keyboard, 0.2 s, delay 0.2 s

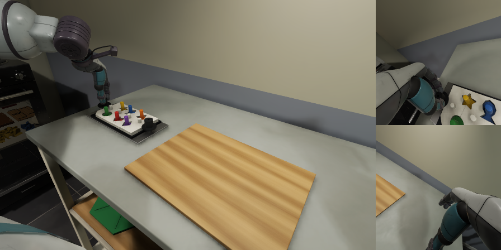R 388 131 99, 0 100 1, 60 0 80, 119, tips 21 -14 152, 30 130 154, 6 130 155. L -313 302 699, 1 100 0, 25 0 -97, 16, tips 22 -39 153, 34 -74 155, 9 -77 155. Camera 362, 1 51 86, 100 -3 0

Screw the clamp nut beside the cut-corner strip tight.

L> w1 q14 x15
